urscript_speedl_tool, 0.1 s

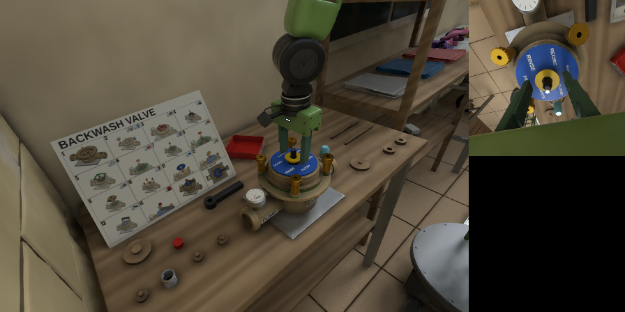R 113 377 517, 1 100 0, -60 0 80, 57. Base. Camera 529, -6 57 82, 99 11 0

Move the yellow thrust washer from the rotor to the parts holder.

speedl(in_tool([0.001, -0.002, 0.010, 0.00, 0.00, 0.00]), a=5)
rq_move(115)
set_base([0.000, 0.000, 0.00])
